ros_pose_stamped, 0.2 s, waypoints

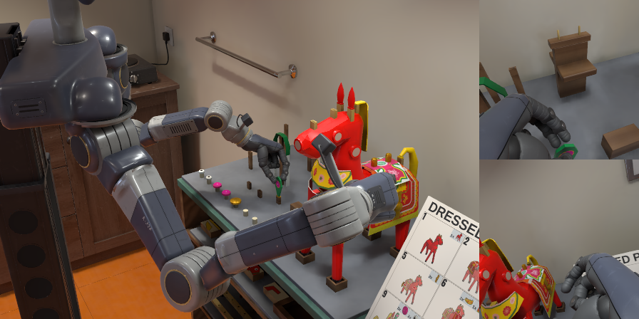R 503 -382 338, 3 86 -51, 99 4 13, 20, tips 17 23 106, 17 72 107, 6 44 74, -10 40 66, -21 39 60. L 510 151 92, 15 -48 -86, -95 -30 0, 12, tips 15 -34 124, 23 -60 125, 7 -61 125, -10 -40 65, -21 -39 59. Base. Camera 134 -1200 832, 18 88 -44, 98 -21 -4
right_pose: {position: {x: 0.5029, y: -0.3815, z: 0.3381}, orientation: {x: -0.577, y: -0.649, z: -0.382, w: 0.316}}
right_gripper: {position: 0.0195}
right_thumb: {thumb_x: 0.0169, thumb_y: 0.0232, thumb_z: 0.1059}
right_index: {index_x: 0.0168, index_y: 0.0716, index_z: 0.1073}
right_middle: {middle_x: 0.0063, middle_y: 0.0439, middle_z: 0.0738}
right_ring: {ring_x: -0.0098, ring_y: 0.0401, ring_z: 0.0660}
right_little: {little_x: -0.0214, little_y: 0.0389, little_z: 0.0596}
left_pose: {position: {x: 0.5097, y: 0.1508, z: 0.0919}, orientation: {x: 0.779, y: -0.571, z: 0.209, w: 0.154}}
left_gripper: {position: 0.0117}
left_thumb: {thumb_x: 0.0152, thumb_y: -0.0342, thumb_z: 0.1236}
left_index: {index_x: 0.0234, index_y: -0.0604, index_z: 0.1253}
left_middle: {middle_x: 0.0065, middle_y: -0.0615, middle_z: 0.1250}
left_ring: {ring_x: -0.0097, ring_y: -0.0400, ring_z: 0.0651}
left_little: {little_x: -0.0213, little_y: -0.0390, little_z: 0.0588}
base: {forward: 0.0000, left: 0.0000, turn_left: 0.000}

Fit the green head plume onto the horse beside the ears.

right_pose: {position: {x: 0.5026, y: -0.3812, z: 0.3384}, orientation: {x: -0.577, y: -0.649, z: -0.382, w: 0.316}}
right_gripper: {position: 0.0198}
right_thumb: {thumb_x: 0.0169, thumb_y: 0.0232, thumb_z: 0.1060}
right_index: {index_x: 0.0170, index_y: 0.0724, index_z: 0.1076}
right_middle: {middle_x: 0.0063, middle_y: 0.0439, middle_z: 0.0735}
right_ring: {ring_x: -0.0099, ring_y: 0.0401, ring_z: 0.0661}
right_little: {little_x: -0.0212, little_y: 0.0390, little_z: 0.0596}
left_pose: {position: {x: 0.5097, y: 0.1491, z: 0.0874}, orientation: {x: 0.779, y: -0.570, z: 0.209, w: 0.154}}
left_gripper: {position: 0.0157}
left_thumb: {thumb_x: 0.0152, thumb_y: -0.0318, thumb_z: 0.1247}
left_index: {index_x: 0.0233, index_y: -0.0623, index_z: 0.1260}
left_middle: {middle_x: 0.0065, middle_y: -0.0626, middle_z: 0.1255}
left_ring: {ring_x: -0.0097, ring_y: -0.0400, ring_z: 0.0657}
left_little: {little_x: -0.0210, little_y: -0.0393, little_z: 0.0595}
base: {forward: 0.0000, left: -0.0002, turn_left: 0.000}
